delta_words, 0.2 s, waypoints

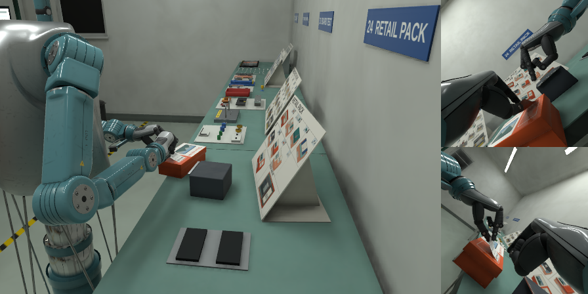R -165 429 1047, 22 70 68, 22 -72 66, 0, tips 21 44 81, 17 48 124, 6 43 74. L -190 445 1123, 75 65 -13, -63 76 15, 0, tips 15 -37 124, 17 -49 125, 6 -44 66. Base. Camera 537, 0 37 93, 100 1 0

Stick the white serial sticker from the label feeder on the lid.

Rt501500501i500500500m500500500 L left 2 down 6 away 1 tipaway 0t500495499i501505499m500500500 B500500500
